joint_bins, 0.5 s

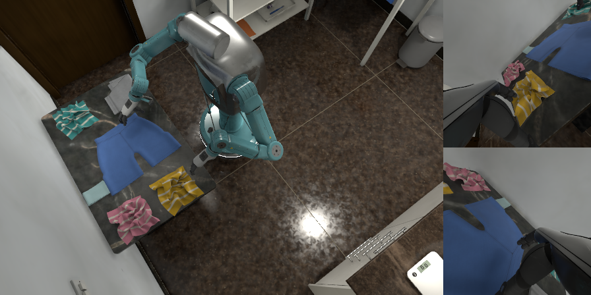R joints 69 23 -56 109 29 -99 59, 560 -89 875, 0 0 -100, 100 0 0, 96, tips 15 -12 123, 21 106 124, 4 106 125. L joints 12 54 15 141 51 -96 32, 419 343 895, 0 0 -100, -100 0 0, 96, tips 15 12 123, 21 -106 124, 4 -106 125. Torso joints 209. Base. Camera 605 839 2409, -19 -32 -93, -81 58 -3

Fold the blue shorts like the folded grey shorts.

123 138 131 132 131 136 122 184 128 143 129 128 113 129 128 113 128 171 125 72 124 112 122 145 184 128 113 129 128 143 129 128 143 128 128 128 128 128
